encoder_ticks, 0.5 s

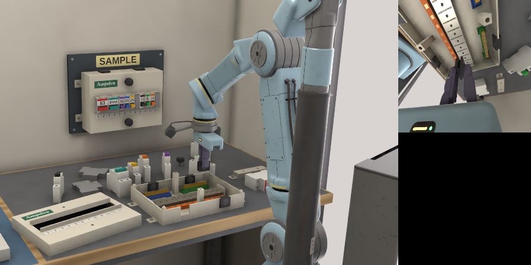R joints 15 9 -4 114 -17 66 77, 434 -125 112, 0 0 -100, 91 -41 1, 12. Torso joints 393. Base. Camera -511 980 621, 63 -72 -28, -75 -66 4
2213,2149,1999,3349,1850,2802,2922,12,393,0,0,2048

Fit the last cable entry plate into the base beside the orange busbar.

2092,2052,2086,3494,1856,2746,3073,7,393,0,0,2048
